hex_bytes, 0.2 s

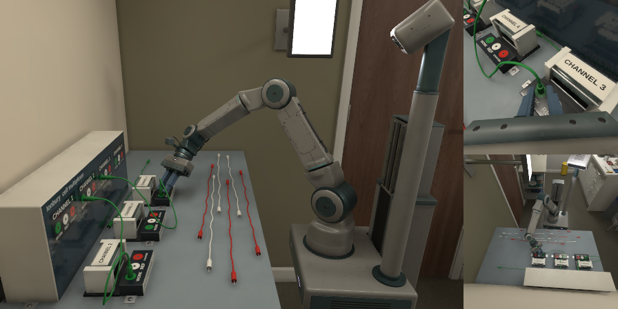R -230 479 1040, -44 69 -58, -79 0 61, 20. Base. Camera 530, 1 32 95, 100 -2 0

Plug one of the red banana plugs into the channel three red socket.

81E7CD6DA7F280F7EFD1B800800800
